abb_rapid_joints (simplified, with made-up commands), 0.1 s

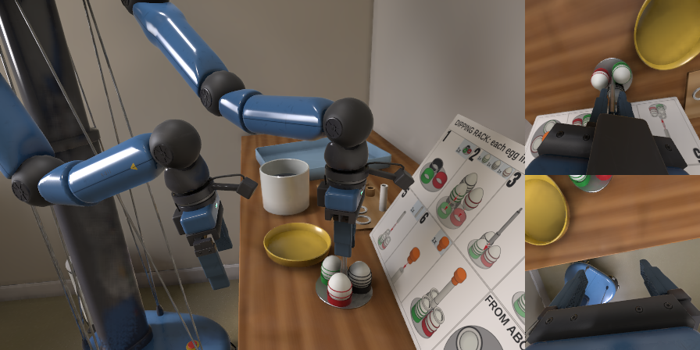R joints -22 18 94 5 -102 160, 534 -13 96, 13 14 -98, 69 -73 -1, 94. L joints -6 47 47 0 -93 -157, 685 147 100, 0 0 -100, -29 96 0, 20. Torso joints 751. Base. Camera 934 -320 463, -63 67 -39, 75 66 -7
T_ROB_R: MoveAbsJ [-22.0,18.2,93.6,4.7,-101.7,159.9], v10, fine, tool0;
T_ROB_R: g_MoveTo 94.0;
T_ROB_L: MoveAbsJ [-6.4,46.7,46.6,0.0,-93.2,-156.5], v10, fine, tool0;
T_ROB_L: g_MoveTo 20.0;
Set_torso [751.0];
Set_base [0.0,0.0,0.0];

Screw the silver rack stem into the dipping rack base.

T_ROB_L: MoveAbsJ [-6.4,46.4,47.1,0.0,-93.4,-156.3], v20, fine, tool0;
Set_base [0.1,0.0,0.0];
